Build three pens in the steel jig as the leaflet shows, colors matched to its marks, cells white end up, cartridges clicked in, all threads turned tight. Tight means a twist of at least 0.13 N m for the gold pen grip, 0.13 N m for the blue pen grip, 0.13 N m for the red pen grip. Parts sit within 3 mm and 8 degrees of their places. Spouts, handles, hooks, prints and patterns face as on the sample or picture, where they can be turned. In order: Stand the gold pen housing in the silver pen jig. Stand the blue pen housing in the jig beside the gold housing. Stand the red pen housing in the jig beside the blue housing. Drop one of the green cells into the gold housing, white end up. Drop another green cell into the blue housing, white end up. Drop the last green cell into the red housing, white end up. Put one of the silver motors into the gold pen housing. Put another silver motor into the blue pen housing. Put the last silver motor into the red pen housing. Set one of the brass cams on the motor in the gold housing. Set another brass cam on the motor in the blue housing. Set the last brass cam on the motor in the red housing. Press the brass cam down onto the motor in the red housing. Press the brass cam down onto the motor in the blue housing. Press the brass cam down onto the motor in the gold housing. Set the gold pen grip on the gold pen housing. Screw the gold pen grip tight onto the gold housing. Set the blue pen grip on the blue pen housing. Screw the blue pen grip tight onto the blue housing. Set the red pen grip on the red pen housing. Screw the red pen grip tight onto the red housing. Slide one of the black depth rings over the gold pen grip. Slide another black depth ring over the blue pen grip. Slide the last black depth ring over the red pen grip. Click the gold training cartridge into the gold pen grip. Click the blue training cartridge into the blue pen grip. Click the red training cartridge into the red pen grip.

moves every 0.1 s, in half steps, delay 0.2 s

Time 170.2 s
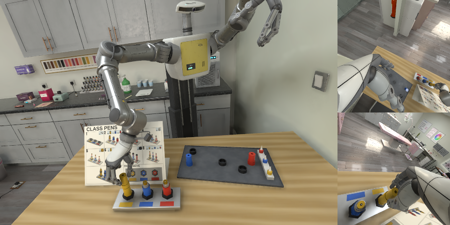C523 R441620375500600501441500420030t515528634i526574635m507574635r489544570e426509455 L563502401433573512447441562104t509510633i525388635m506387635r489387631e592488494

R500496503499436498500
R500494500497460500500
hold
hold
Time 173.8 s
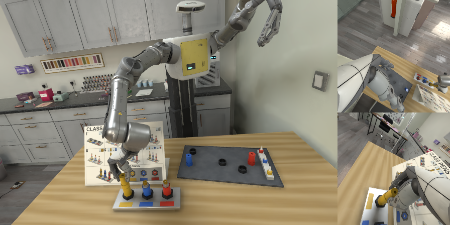C523 R440620375500600500411500546022t515530634i526568636m507568636r489546560e452529440 L563502401433573512447441562104t509510633i525388635m506387635r489387631e592488494

Ri500501500m500501500
Rt500499500i500502500m500502500
R501496504500470500500t500497501i500504500m500504500
R500496503500426500500i500503500e462450509
R501494504500400500500t500499500i500503500r500499502
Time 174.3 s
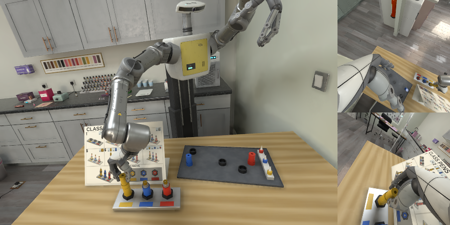C523 R440620375500600500411500545025t515529633i526570636m507570636r489546560e451528441 L563502401433573512447441562104t509510633i525388635m506387635r489387631e592488494

R500494507500394500500t500501500r500499506
R502494506500392500500r500499506
R501496504500392500500r500499506
R501496502499394498500r500499505
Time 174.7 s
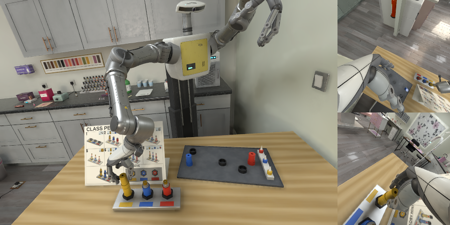C523 R440620375500600500403500475030t515527634i526574636m507573636r489545564e437514447 L563502402433573512447441562104t509510633i525388635m506387635r489387631e592488494

R501496502499394498500r500499504e448478537
R502496503499406498500r500499503
R501496504499422498500
R499498506499432498500e481500515
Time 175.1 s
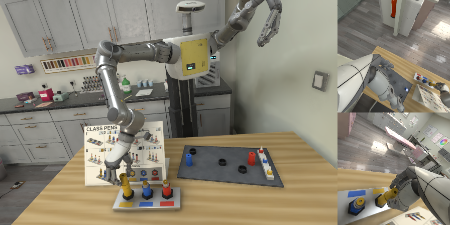C523 R440620375499600501448500415030t515528634i526574636m507573636r489544570e426508455 L563502401433573512447441562104t509510633i525388635m506387635r489387631e592488494

R498494501499448498500
R499494498499474498500
hold
R501496502499500498500
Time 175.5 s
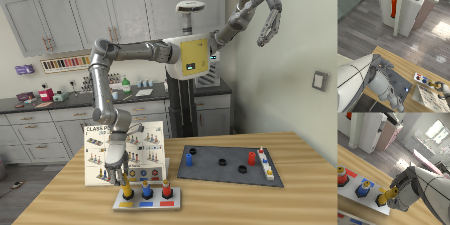C523 R440620375499600501490501400030t515528634i526574636m507573636r489543571e422507458 L563502401433573512447441562104t509510633i525388635m506387635r489387631e592488494

R501496504
hold
R502498506500498500500t500503500i499495500m500496500
R502498506500492500500t501505500i499494500m500494500
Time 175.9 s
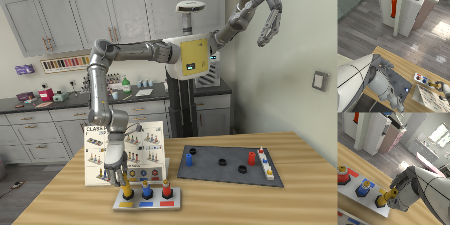C523 R440620375500600500491500400030t515528634i526574636m507573636r489543571e422507458 L563502401433573512447441562104t509510633i525388635m506387635r489387631e592488494

R502498506500490500500i500493500
R502496503t500499500i500493500m500494500
Rt500506498i500496498m500497498
Rt502516496i499494497m500494497r500500497
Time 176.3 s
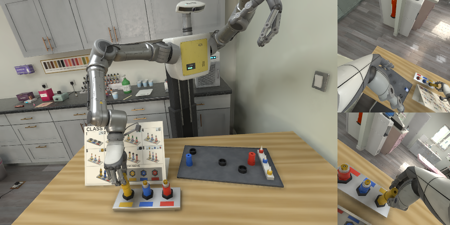C523 R440620375500600501496501400023t515530634i526569636m507569636r489543571e421508459 L563502401433573512447441562104t509510633i525388635m506387635r489387631e592488494

Rt503525492i498492496m500492495
Rt502523493r500500497
R503496508499504498500t502521493i498489497m499490496r500500497
R503496508500512500500t502520494r500500497
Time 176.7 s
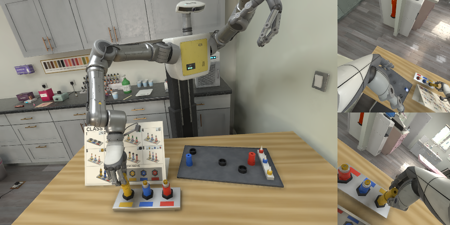C523 R440620375500600501496501400020t516532634i526568635m507568635r489543569e421508459 L563502401433573512447441562104t509510633i525388635m506387635r489387631e592488494

R503496508500528500500t502520494r500500497e515502486
R504496505498550501500t502520493r500501497e515510486
R502496503498568501500t502521493r500501497
R502496503500582503500t502521493m500491496r500501497
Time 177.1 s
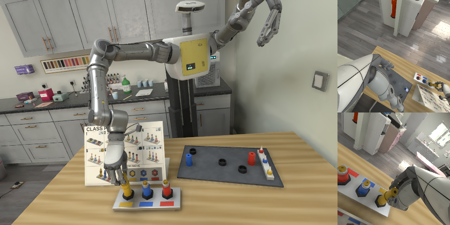C523 R440620375501600501481501402020t515532634i526568636m506567635r489544565e422508458 L563502401433573512447441562104t509510633i525388635m506387635r489387631e592488494

R502496503501596502500t502521493
R501496502501604502500t502520493r500501498
R502498503501606502500t502520494
R504498505501606502500t502520494r500502499
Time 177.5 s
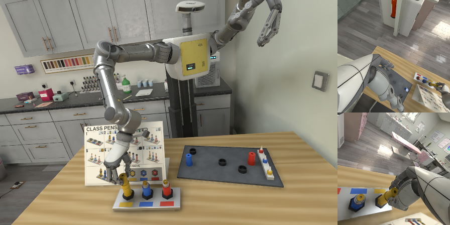C523 R440620375501600500427501431020t516532634i526568636m506567635r489545562e430512451 L563502401433573512447441562104t509510633i525388635m506387635r489387631e591488494

R502498506501606502500t502520494
R502498506501606502500t502521493
R502498506501606502500t502521493
R502498506500580500500t502521493
